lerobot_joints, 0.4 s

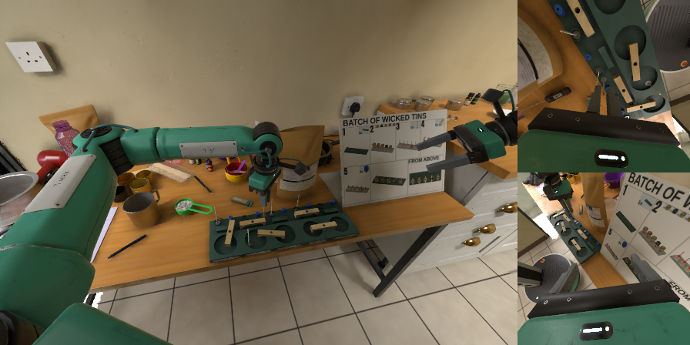R joints -61 135 53 72 164 -69 98, 697 -264 233, 3 77 -64, 100 -4 0, 100. L joints 90 38 -89 107 -90 91 -31, 551 140 82, 0 0 -100, -98 18 0, 12. Torso joints 473. Base. Head 18 38. Camera 138 26 527, 75 24 -62, 31 -95 0
{"right_j1.pos": -61.3, "right_j2.pos": 134.5, "right_j3.pos": 53.2, "right_j4.pos": 72.2, "right_j5.pos": 164.0, "right_j6.pos": -68.7, "right_j7.pos": 97.5, "right_grip.pos": 91, "left_j1.pos": 90.1, "left_j2.pos": 37.8, "left_j3.pos": -88.7, "left_j4.pos": 107.3, "left_j5.pos": -89.7, "left_j6.pos": 91.2, "left_j7.pos": -31.1, "left_grip.pos": 11, "t1.pos": 473.1, "forward.pos": 0.0, "left.pos": 0.0, "turn_left.pos": 0.0, "pan.pos": 17.9, "tilt.pos": 37.9}

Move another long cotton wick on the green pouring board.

{"right_j1.pos": -61.3, "right_j2.pos": 134.5, "right_j3.pos": 53.2, "right_j4.pos": 72.2, "right_j5.pos": 164.0, "right_j6.pos": -68.7, "right_j7.pos": 97.5, "right_grip.pos": 91, "left_j1.pos": 90.9, "left_j2.pos": 37.8, "left_j3.pos": -88.1, "left_j4.pos": 107.2, "left_j5.pos": -88.8, "left_j6.pos": 92.1, "left_j7.pos": -31.2, "left_grip.pos": 15, "t1.pos": 473.2, "forward.pos": 0.0, "left.pos": 0.0, "turn_left.pos": 0.0, "pan.pos": 17.8, "tilt.pos": 38.0}
